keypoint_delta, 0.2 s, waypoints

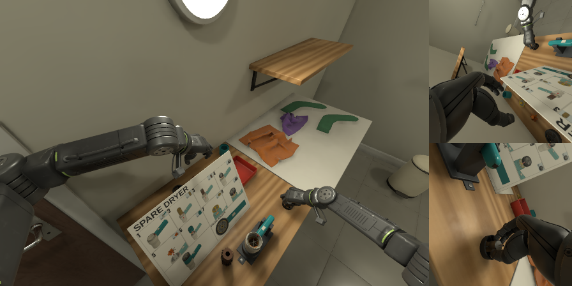R 334 730 375, 12 96 26, -91 0 42, 18, tips 12 22 105, 20 52 106, 5 54 105, -8 34 56, -18 33 50. L -56 419 366, -16 95 27, -86 0 -51, 48, tips 13 -9 105, 20 -70 105, 5 -69 106, -8 -33 55, -18 -33 50. Base. Camera 760, 0 69 72, 100 0 0

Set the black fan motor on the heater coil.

R501501499483500510514500494t502519494i498492497m500492497r500500497l501500498 L499500499505500504498500498t500501500i500501500m500500500r499500500l500500500 B500500500
